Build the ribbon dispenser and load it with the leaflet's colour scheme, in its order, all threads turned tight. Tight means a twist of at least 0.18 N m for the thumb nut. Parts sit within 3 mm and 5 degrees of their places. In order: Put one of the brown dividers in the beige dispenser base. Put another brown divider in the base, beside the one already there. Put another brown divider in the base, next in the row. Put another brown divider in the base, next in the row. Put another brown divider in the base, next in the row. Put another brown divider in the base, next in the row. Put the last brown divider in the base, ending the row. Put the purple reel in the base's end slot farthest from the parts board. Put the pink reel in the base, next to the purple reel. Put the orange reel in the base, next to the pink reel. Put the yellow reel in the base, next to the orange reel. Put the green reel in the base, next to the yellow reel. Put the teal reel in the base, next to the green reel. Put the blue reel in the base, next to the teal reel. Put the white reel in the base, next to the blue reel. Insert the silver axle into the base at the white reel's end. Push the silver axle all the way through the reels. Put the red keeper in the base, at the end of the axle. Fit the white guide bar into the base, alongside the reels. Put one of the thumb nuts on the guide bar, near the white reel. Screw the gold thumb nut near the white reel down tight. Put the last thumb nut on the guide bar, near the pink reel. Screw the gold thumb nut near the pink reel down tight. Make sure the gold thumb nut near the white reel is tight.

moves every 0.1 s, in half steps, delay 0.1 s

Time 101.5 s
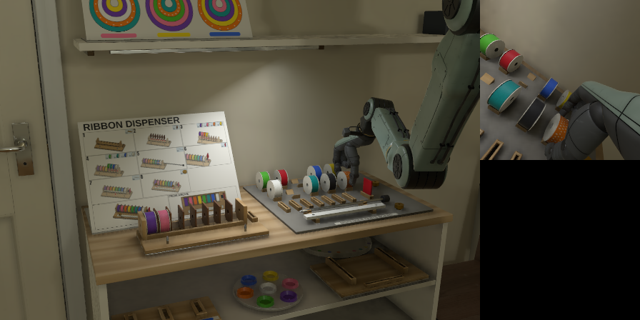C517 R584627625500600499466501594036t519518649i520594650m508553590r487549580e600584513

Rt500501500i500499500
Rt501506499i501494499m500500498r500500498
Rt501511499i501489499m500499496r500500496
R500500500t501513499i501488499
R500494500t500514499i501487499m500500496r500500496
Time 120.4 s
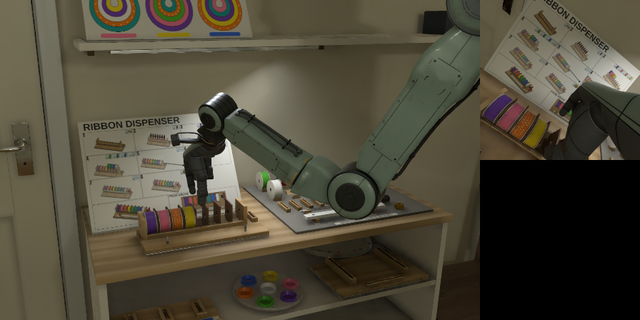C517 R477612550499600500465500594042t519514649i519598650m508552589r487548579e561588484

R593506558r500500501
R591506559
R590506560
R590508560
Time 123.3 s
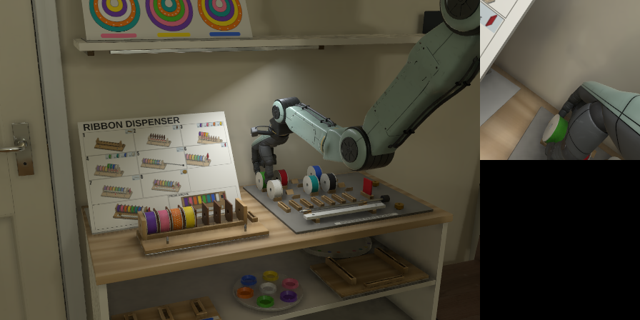C517 R518626623500600500465500594036t519518649i520593650m508552589r486548579e572575520

Rt500505499i500495499m500500499r500500499
Rt501510499i501490499m500500496r500500496
Rt501513498i501487498
Rm500500496r500500496
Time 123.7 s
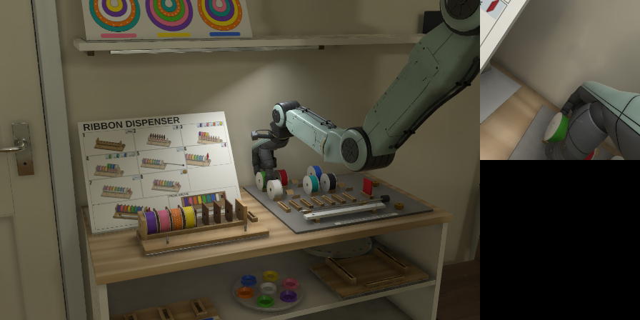C517 R518628623500600500465500594034t519519648i520592650m508552588r486548579e572575519

R500494500t501514498i502487498m500500496r500500497
R500482500t501513499i502487498m500500496r500500497
R500458500m500500496r500501497
R499438498
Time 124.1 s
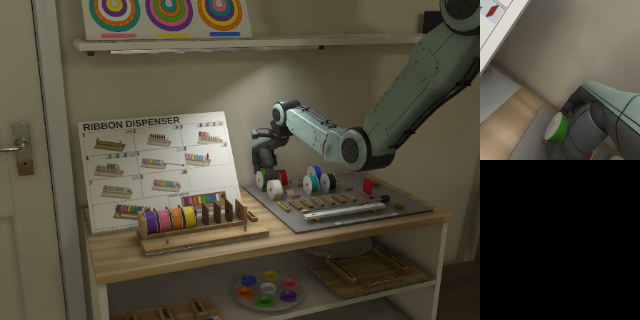C517 R518625623500600500465500594033t519519648i520591650m508552582r486549573e572575520

R499430498m500500496r500501497
R500432494
R504444471496500501500m500501497r500501497
R506460442496500506500
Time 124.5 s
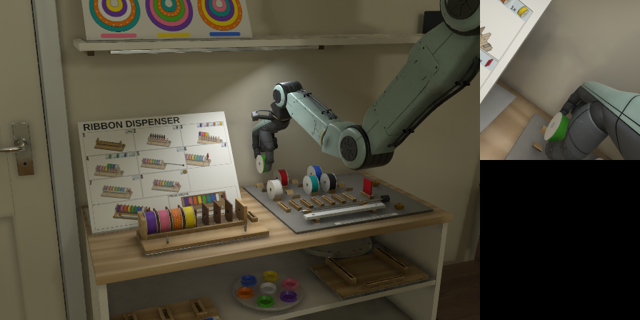C517 R519610622499600501465499594033t520519649i520591650m508553578r486550570e572575519

R509478417497500508500
R511490401497500508500m500501499r500501499
R510498398495500508500
R507502396493500509500
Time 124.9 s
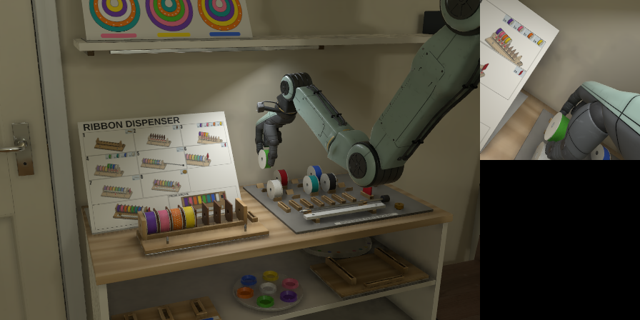C517 R520605603493600499465498594034t520519649i520591650m508554576r486551568e577585505

R495502399493500509500
R481502400494500507500
R461502406495498504500
R445502414497498503500
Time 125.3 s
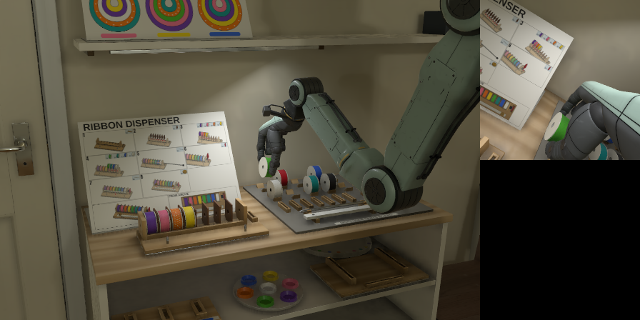C517 R518605580487599496465499594034t520519649i520591650m508554576r486551568e580592491

R431502426496500501500
R421502434
R416502438498500501500
R417500440
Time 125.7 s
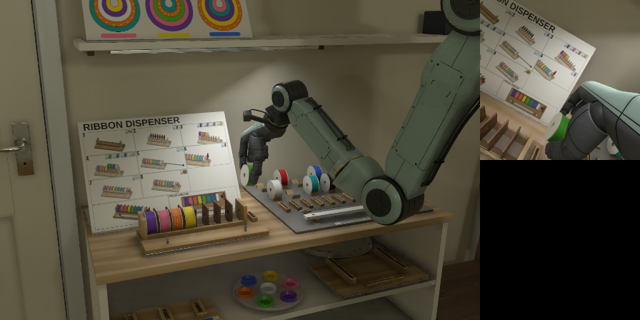C517 R502606564486599495465500594034t520519649i520591650m508554576r486551568e575592486

R416498443
R418500442
R426508447
R436512456
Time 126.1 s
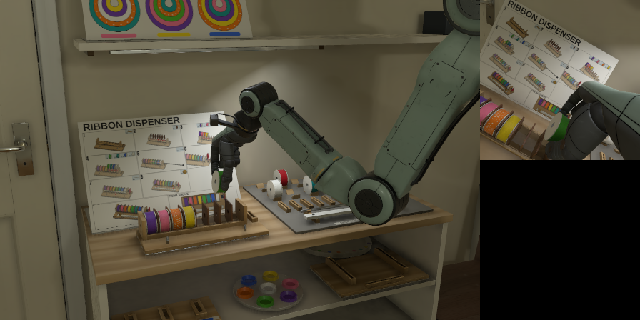C517 R485606553486599495465500594034t520519649i520591650m508554576r486551568e569591484

R459516471
R480518486
R492512497
R499504498
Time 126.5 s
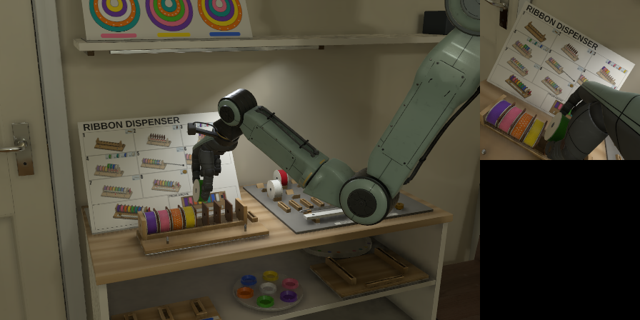C517 R475609546486599495465500594034t520519649i520591650m508554576r486551568e565590482

hold
hold
R501506502
R501514504
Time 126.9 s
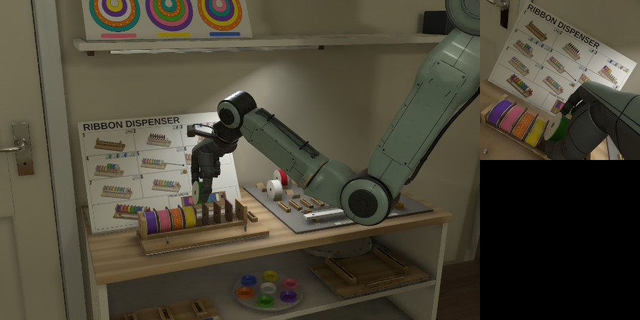C517 R475610546485599495465500594034t520519649i520591650m508554576r486551568e565590482

R501514502501500497500
R499510498502500495500
R497506497502500495500
R497504499502500493500
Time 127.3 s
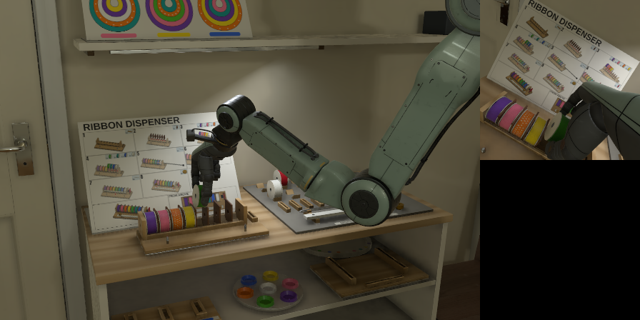C517 R475613546487599495465500594034t520519649i520591650m508554576r486551568e565590482

R497504499503500492500
R496506500503500492500
R495514498505500490500
R492522497506500487500
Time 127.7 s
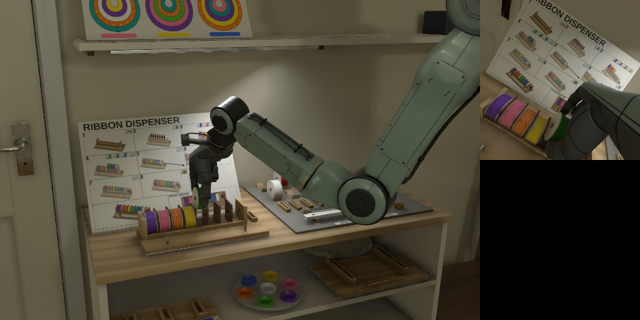C517 R475614546493600497465500594034t520519649i520591650m508554576r486551568e563589482

R495536498505500490500
R498546501
R502544499
R502532499500500500500t500510499i501490499
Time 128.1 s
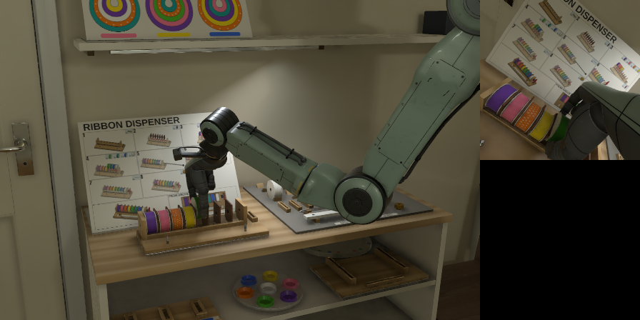C517 R474622546500600500465500594034t520519649i520591650m508554576r486551568e562589481

R500516500t500503500i500497500
R500504500t500499500i500501500
hold
Rt500499500
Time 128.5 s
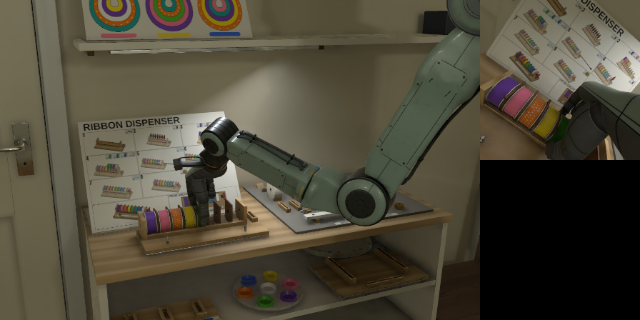C517 R474626546500600500465500594036t519518649i520593650m508554576r486551568e563590480

Rt500499500i500501500
Rt500498500i500502500
hold
hold
hold
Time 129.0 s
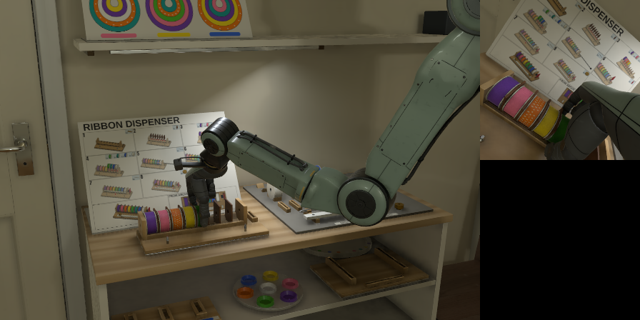C517 R474626546500600500465500594040t519516649i520595650m508554576r486551568e563590480

R500482500t500498500i500501500
R500462500i500503500m500498504r500498504
R500446500m500498509r500497507
R506444504m500498509r500497508
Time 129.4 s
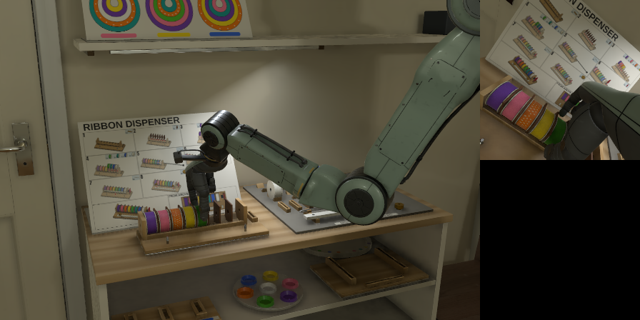C517 R474619546500600500465500594041t519514649i520597650m508552580r486549572e561589481

R527454520m500500508r500499507
R550472536
R571488550m500501503r500501503
R585498559
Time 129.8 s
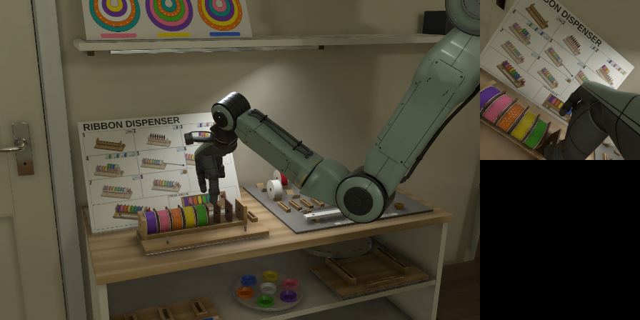C517 R482612551500600500465500594042t519514649i520598650m508552588r486548578e563589483

R590502562m500500501r500500501
R590504560
R588506561
R588506562
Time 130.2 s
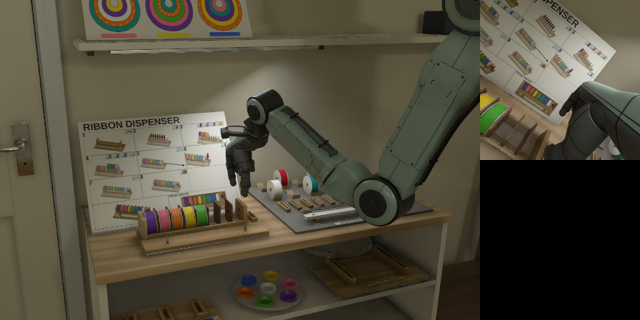C517 R504613566499600500465500594042t519514649i520598650m508552589r486548580e575592486

R587504565
R588506567
R584506568
R581506572
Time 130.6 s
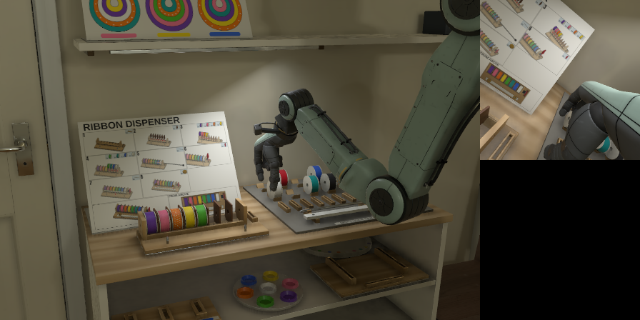C517 R524614581499600500465500594042t519514649i520598650m508552589r486548580e582593490

R578506575
R574504576
R573504579
R573504579
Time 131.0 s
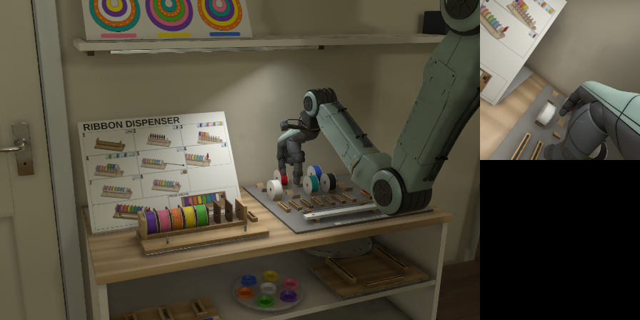C517 R539615596500600499465500594042t519514649i520598650m508552589r486548580e585591496

R569504572
R560504561502502499500
R543502544
R526500529
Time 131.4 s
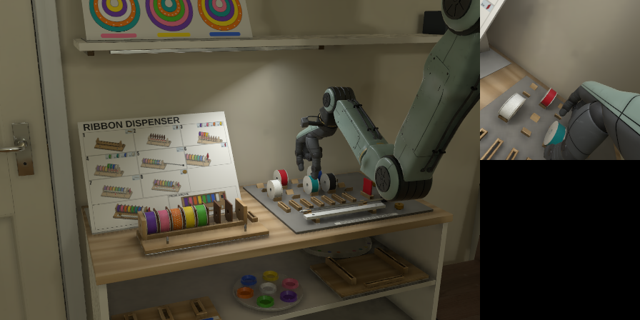C517 R554616612500600499465500594042t519514649i520598650m508552589r486548580e589587507

R511500513
hold
R500500500
hold
R500502500t500502500i500499500
R500514500t500504500i500496500r500500499
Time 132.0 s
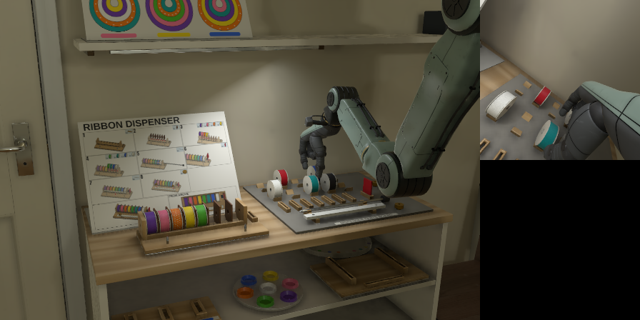C517 R555616614500600500466500594042t519514649i520598650m508552589r486548580e589587508

R499528498t500501500i500499500r501500500
R497540499r500500501
R498546501t500501500i500498500r500500501
R500540500t500505500i500495500
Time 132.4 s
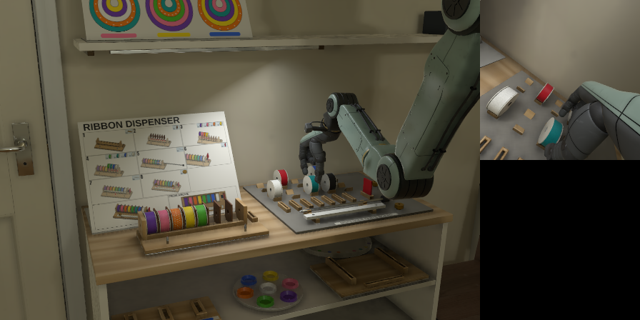C517 R555623614500600500466500594039t519516649i520596650m508552589r487548580e590588506

R500528500
R500512500t500499500i500495500
Rt500503500r500500499
Rt501509499i501492499m500500497r500500496
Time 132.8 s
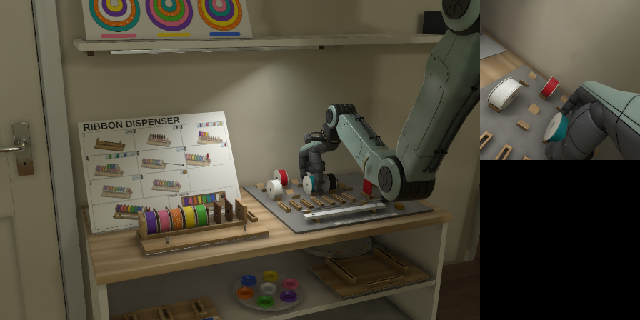C517 R555628614500600500466500594036t519517649i520592650m508552589r487548580e590588505

Rt501515498i501489498m500500496
Rm500500496r500500496
R500494500t501514498i502487498m500500496r500500497
R500484500i502487498m500500496r500500497
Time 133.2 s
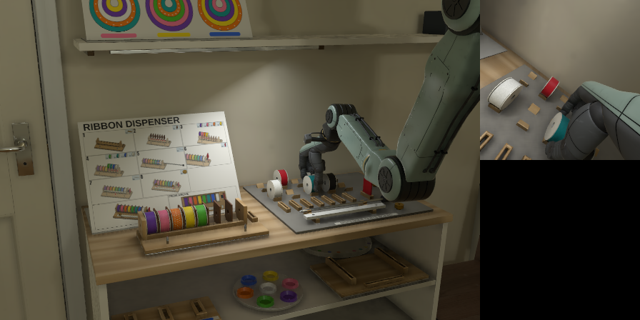C517 R555628614500600500466500594033t520519649i519591650m508552585r487548576e590588505

R500460500m500500496r500500497
R500438500m500500496r500501497
R500430500m500500496r500501497
R496432495
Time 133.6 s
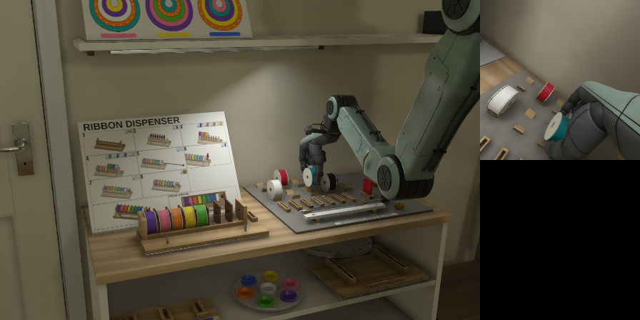C517 R555618614500600501466499594033t520520649i520591650m508553579r487549571e589587507

R479442478497500503500m500501497r500501497
R461458459496498506500
R445478442496498506500
R437490430497500508500r500502499
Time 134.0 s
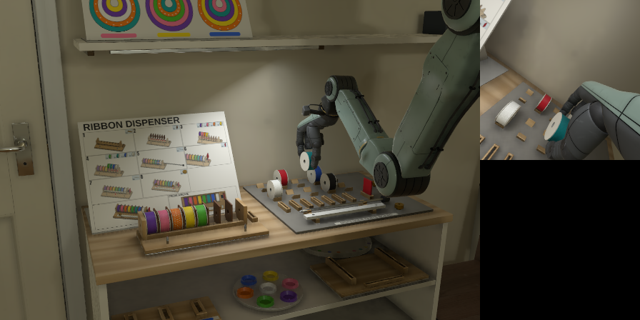C517 R551607609497600500465500594034t520520649i520591650m508553576r487550568e588587507

R433496425495500508500
R433500425495500508500
R431502428495500508500
R430500429497500508500
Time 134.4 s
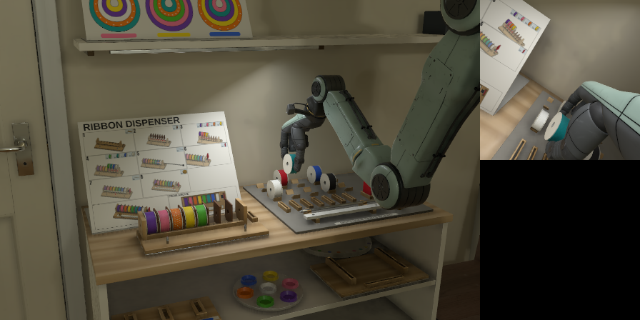C517 R534606591491600497465500594034t520520649i520591650m508554576r487552567e584591496

R426498430498498507500
R424500431498498505500
R423500433497500503500
R422500436497500503500
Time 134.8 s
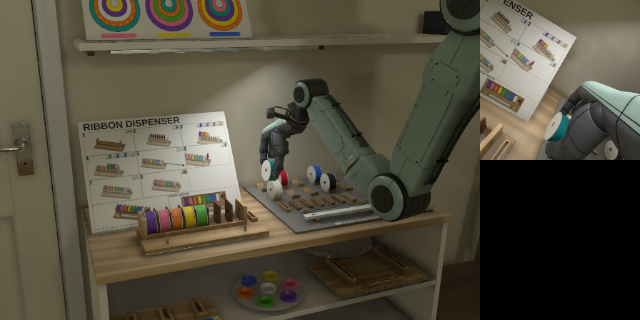C517 R517606575487599496465500594034t520520649i520591650m508554576r487552567e581593489

R421500438
R421500438
R418500437
R419502439
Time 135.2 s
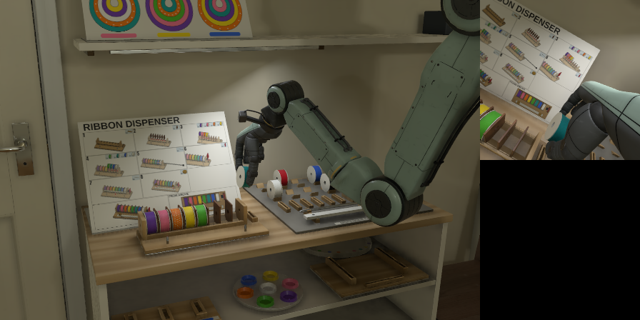C517 R501606563486599495465500594034t520520649i520591650m508554576r487552567e576593486

R428506446
R440512455
R461516470
R479518485
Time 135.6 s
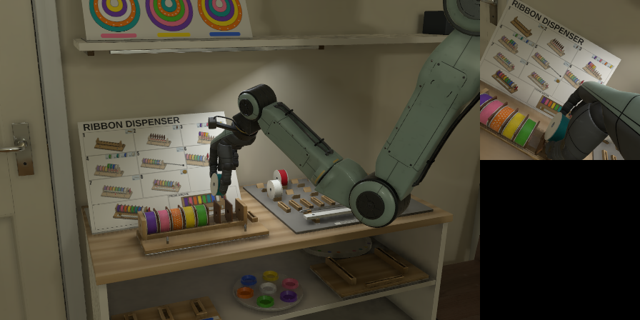C517 R485607551486599495465500594034t520520649i520591650m508554576r487552567e570592483

R493512494
hold
hold
R500500500
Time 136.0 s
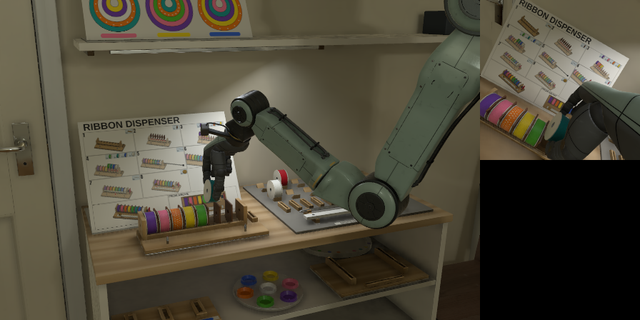C517 R482610549486599494465500594034t520520649i520591650m508554576r487552567e569592482

R500502500
R503508501
R503512503
R503512501501500497500
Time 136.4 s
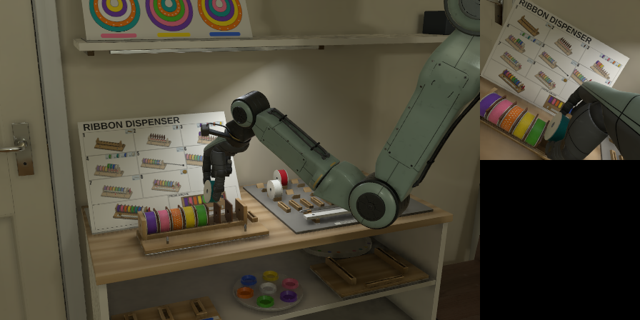C517 R483611549486599494465500594034t520520649i520591650m508554576r487552567e570592482

R500510500502500495500
R497508499502500495500
R496504500502500495500
R496504500503500492500
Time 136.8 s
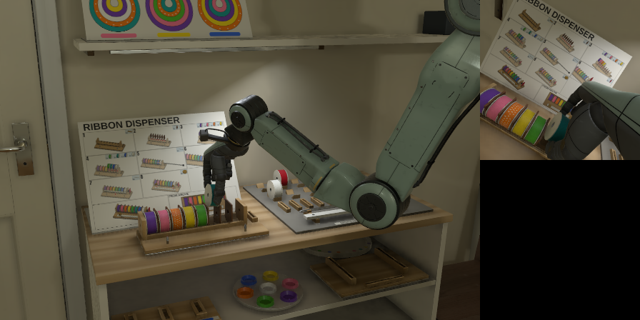C517 R483613549489599496465500594034t520520649i520591650m508554576r487552567e569592481

R495506498503500492500
R495514498505500490500
R495522498506500487500
R495534498505500490500
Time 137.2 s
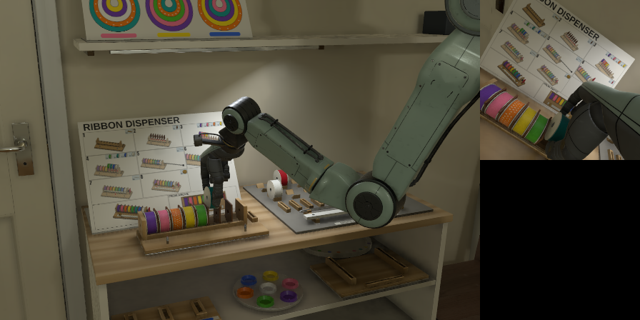C517 R482616549496600499465500594034t520520649i520591650m508554576r487552567e567591481

R497546499
R500544500
R503532501500500500500t501510499i501490499
R502518499t500503500i500497500
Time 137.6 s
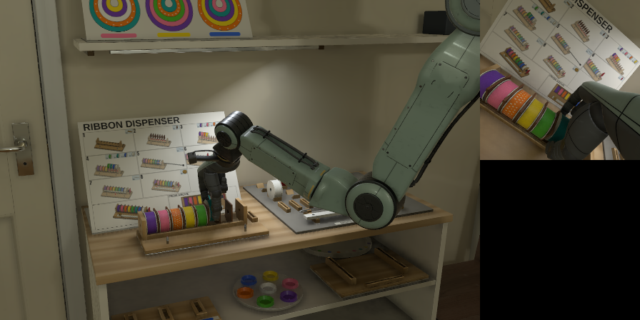C517 R481625549500600500465500594034t520520649i520591650m508554576r487552567e568592480

R500506500t500499500i500501500
hold
Rt500499500i500501500
hold
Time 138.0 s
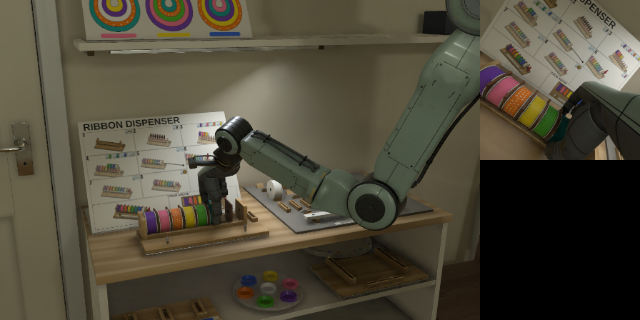C517 R481626549500600500465500594038t519517649i520594650m508553576r487552567e568592480

Rt500498500i500502500
hold
Ri500501500
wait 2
R500484500t500498500i500503500m500500502r500499502
R500464500m500500503r500498506
R500448500m500498509r500499506
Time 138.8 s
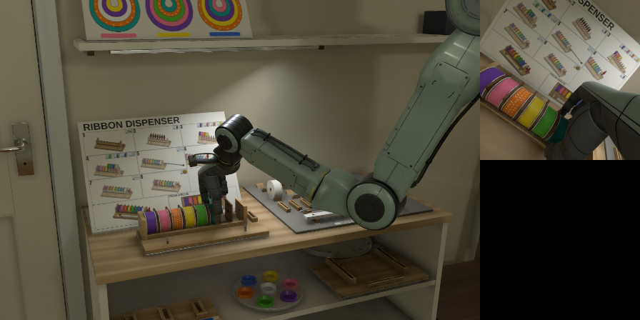C517 R482622549500600500465500594042t520515649i520597650m508553578r487551570e567591480

R503444503m500498509r500499507
R519454516m500500508r500499506
R541470529m500501505r500498505
R562484545
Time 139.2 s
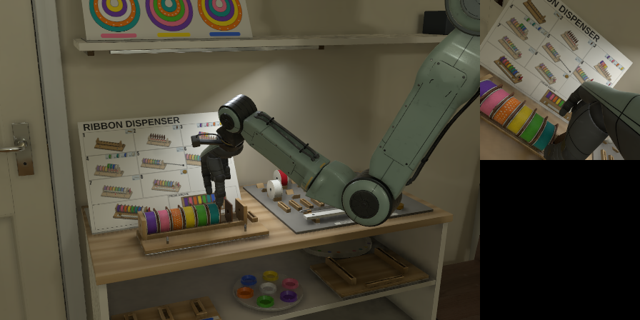C517 R486612552500600500465500594042t520514649i520598650m508552588r487549578e567591483

R578496558
R582502563
R584504562
R582504563
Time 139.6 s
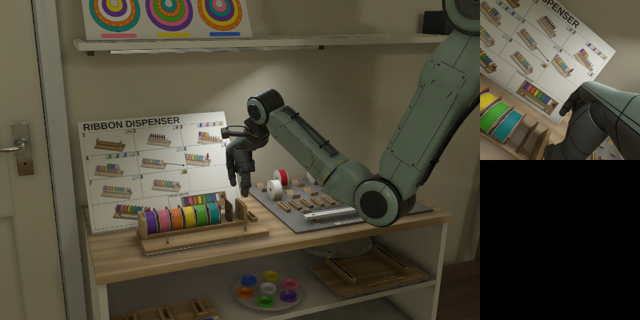C517 R504612565499600500465500594042t520514649i520598650m508552589r487548579e575593485

R579504566
R578504569
R575506572
R570504576502502499500
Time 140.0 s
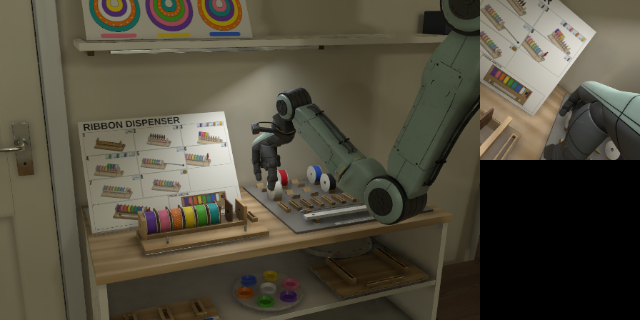C517 R521613580499600500465500593042t520514649i520598650m508552589r487548579e581593490

R564504578
R560504582
R558504585
R557502587
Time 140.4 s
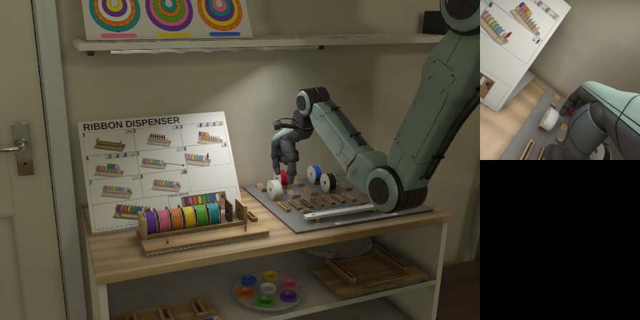C517 R535614599500600500465500594042t520514649i520598650m508552589r487548579e583590500

R557502587
R555502586
R555504586
R555504588
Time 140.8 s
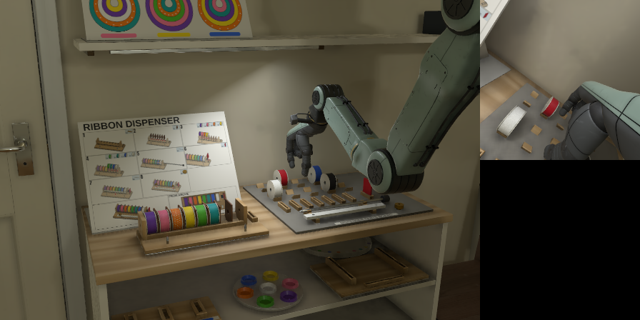C517 R546615616500600499465500594042t520514649i520598650m508552589r487548579e585585509

R555502586
R549502577
R543502567
R531502548
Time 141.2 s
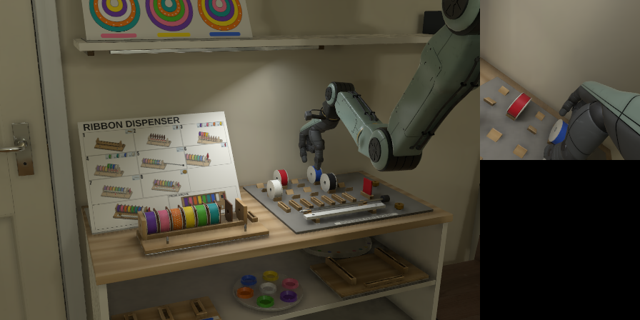C517 R558616634500600499465501594042t520514649i520598650m508552589r487548579e589577523

R518500530
R507500512
hold
hold
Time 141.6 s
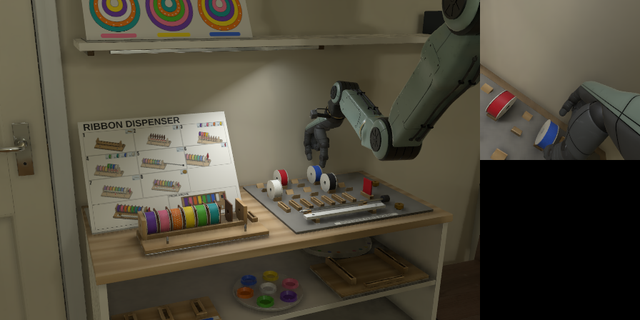C517 R562616639500600500465500594042t520514649i520598650m508552589r487548579e590572529

hold
hold
hold
R498512501t500502500i500498500
R498528501t500506500i500494500m500500498r500500498
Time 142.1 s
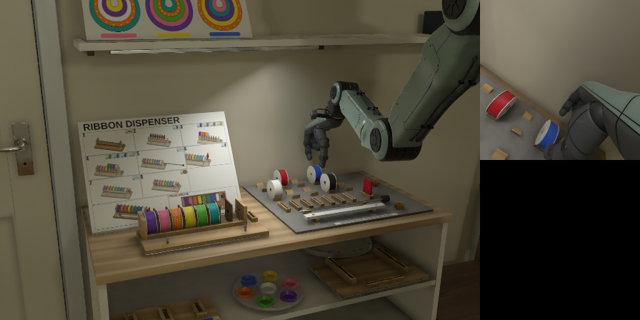C517 R562616639500600500465500594042t520514649i520598650m508552589r487548579e590572529

R498542501t500502500i500499500m499500500r500500501
R500548500i500499500m500500501r500500501
R500540500t500503500i500497500
R500526500t500504500i500495500
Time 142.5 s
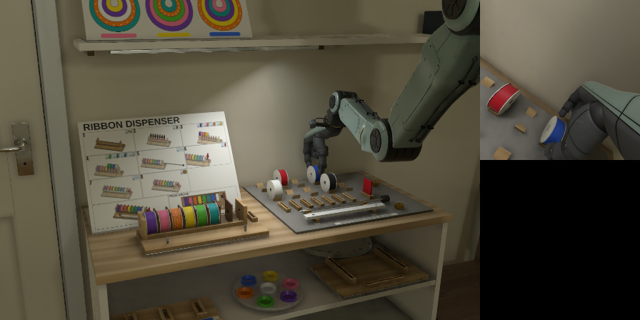C517 R562624640500600500465500594038t520517649i520595650m508552589r487548580e590573528

R500512500t500504500i500495500
Rt500503500i500498500
Rt501507499i501493499m500500497r500500497
Rt501512498i501488498m500499496r500500496
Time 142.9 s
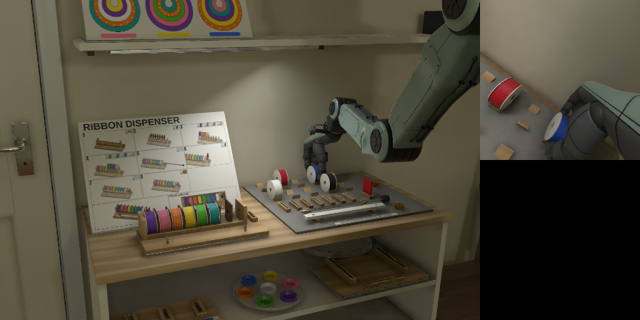C517 R562628640500600500465500594035t519518649i520592650m508552590r487548580e590573528

Rt501513498
R500494500t500514498i501487498m500500496r500500496
R500482500m500500496
R500456500m500500496r500500497
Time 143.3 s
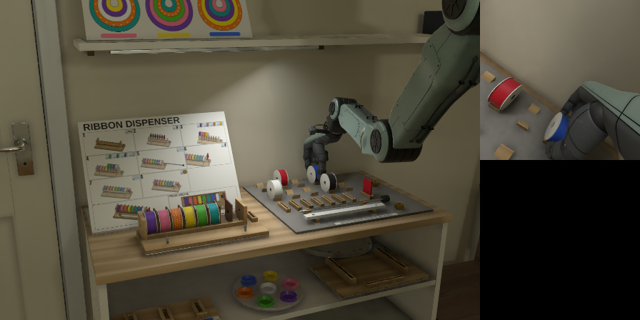C517 R562628640500600500465500594033t520520648i519591650m508552585r487548575e590573528

R500434500m500500496r500501497
R497428499
R495432491m500500496r500501497
R480444471496500501500
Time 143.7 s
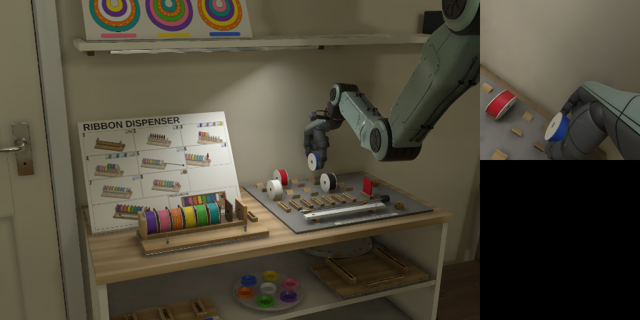C517 R562613639500600501465499594033t519520648i519591650m508552579r487549571e590572529

R464462445497500503500m500501498r500501497
R452480424498500505500
R445492414496500506500m500502499r500502499
R444498410496500506500
